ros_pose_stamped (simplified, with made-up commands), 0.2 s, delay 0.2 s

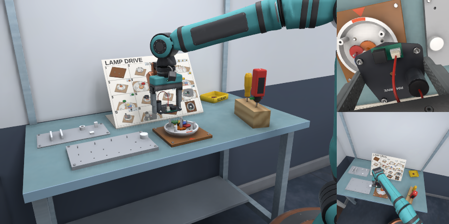R 666 -58 111, 0 0 -100, 70 72 0, 89. Base. Camera 369 840 410, 29 -90 -32, -95 -30 -3
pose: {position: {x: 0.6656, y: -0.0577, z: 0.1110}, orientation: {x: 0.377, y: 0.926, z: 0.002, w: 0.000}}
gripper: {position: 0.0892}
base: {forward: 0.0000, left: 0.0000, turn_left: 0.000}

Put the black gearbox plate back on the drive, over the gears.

pose: {position: {x: 0.6147, y: -0.0747, z: 0.0906}, orientation: {x: 0.377, y: 0.926, z: 0.000, w: -0.001}}
gripper: {position: 0.0794}
